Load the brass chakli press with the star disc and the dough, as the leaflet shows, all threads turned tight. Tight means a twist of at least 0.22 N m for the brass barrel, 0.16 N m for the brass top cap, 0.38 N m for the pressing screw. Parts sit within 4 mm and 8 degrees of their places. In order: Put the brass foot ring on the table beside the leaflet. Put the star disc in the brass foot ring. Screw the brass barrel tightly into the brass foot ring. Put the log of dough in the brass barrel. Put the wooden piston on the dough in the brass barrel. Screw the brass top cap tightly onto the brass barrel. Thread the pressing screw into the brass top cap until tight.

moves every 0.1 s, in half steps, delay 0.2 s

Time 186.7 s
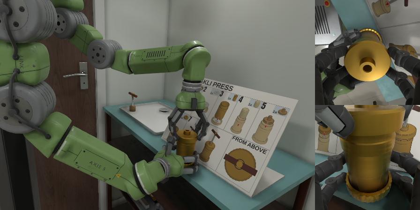C517 R529595416554518582583500445052t519468647i518535646m482542646r482460646e436536356 L529576416500600500600500491057t519536646i518463646m482463647r482537647e457515442

L499498499500622500500
L497498500500616500500
L497498500500590500500
L497498500500564500500
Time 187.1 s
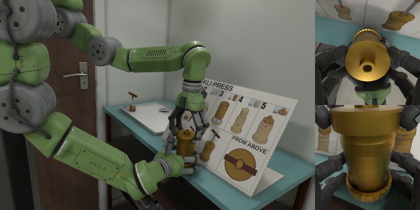C517 R529595416554518582583500445052t519468647i518535646m482542646r482460646e436536356 L530576416500600500556500417057t519536646i518463646m482463647r482537647e457513442

L497498500500550500500
L497498500500548500500
L497498500500548500500e500490500
L497498500500548500500
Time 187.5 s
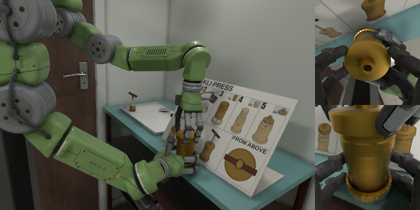C517 R529595416554518582583500445052t519467647i518535646m482542646r482460646e435536356 L529576416500600500512500401057t519536646i518463646m482463647r482537647e457511442

L497498500499548499500
L497498500499546499500
Rt500533488i499453480m499450482r499548482 L497498500500530500500
L500498500
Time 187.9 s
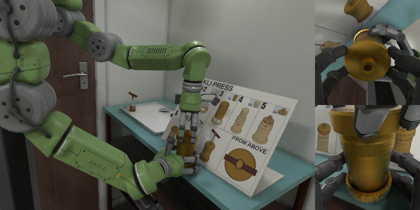C517 R529595416555518582583500444052t519467647i518535646m482542646r482460646e436535356 L529576416500600500478500402058t519536646i518463647m482464647r482537647e456510442

Li501515498m501511498
hold
Lt499494499i501511498m501508498r501490498
Lt500498500i500504500m500503500r500496500
Lt500501500i500499500m500499500r500501500
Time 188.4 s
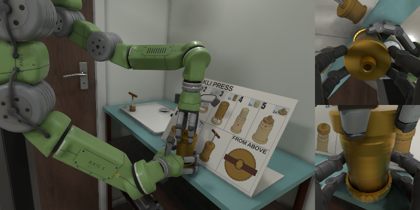C517 R529595416555518581583500444052t519467647i518535646m482542646r482460646e435535356 L529576416499600500471500404058t520536646i518462647m482464647r482537647e457510442

Lt500501500i500499500m500499500r500501500
Lt500502500i500498500m500499500r500501500
Lt500503500i500498500m500499500r500502500
Lt500504500i500496500m500497500r500504500
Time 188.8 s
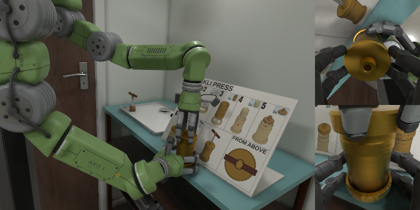C517 R529595416555518582583500444052t519467647i518535646m482542646r482460646e436535356 L529576416500600500470500405061t520538646i518461647m482462647r482539647e457510442

Li500497500m500497500r500504500
Lm500497500
L497498500r500501500
L497496500t499501500
L497482500
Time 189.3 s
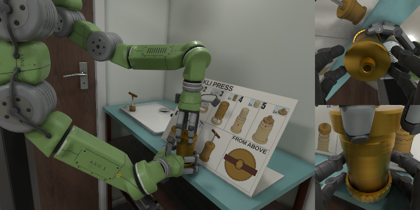C517 R529595416554518582583500445052t519467647i518535646m482542646r482460646e436535356 L530576416500600500470500405068t520542646i518458647m482458647r482543647e457510442

L499464504500496500500
L500454527500486500500
L498452555500472500500
L486462583500460500500
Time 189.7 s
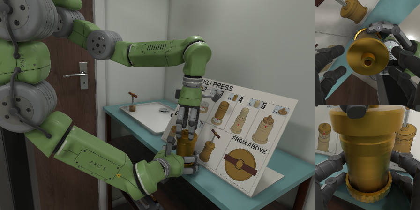C517 R529595416554518582584500445052t519467647i518535646m482542646r482460646e436535356 L530569419500600500474500404069t519543646i518457647m482458647r482543647e456508443

L476470600500450500500
L464480606501446501500
L462484606501444501500
L459488604501444501500
